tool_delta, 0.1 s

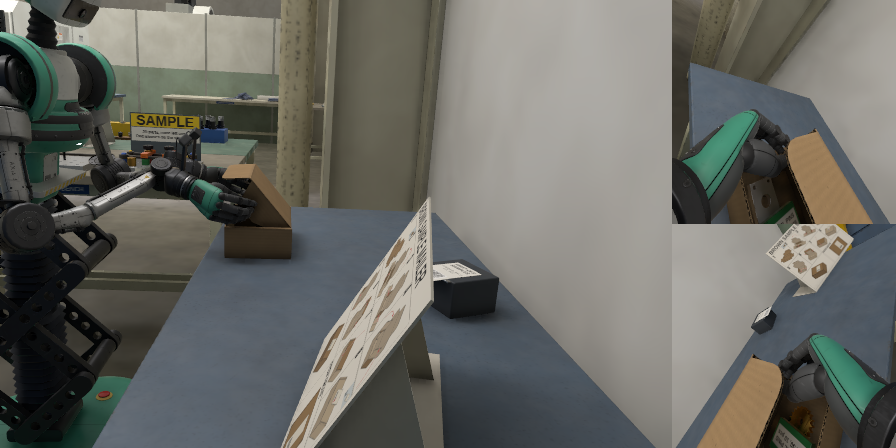R -191 299 1271, 88 28 39, 37 14 -92, 2, tips 14 37 124, 21 55 127, 4 54 126, -13 51 123, -27 49 110. L -212 300 1481, 93 28 -23, -20 -15 -97, 1, tips 14 -39 124, 22 -56 127, 3 -55 127, -13 -53 122, -28 -49 109. Base. Camera 1232, 1 26 97, 100 -6 0

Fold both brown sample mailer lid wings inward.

R497498504501499500502t500499500i500500500m500501500r500501500l500503500 L498503503498499500499t503488496i498513495m501508496r500501499l500500500 B500500500
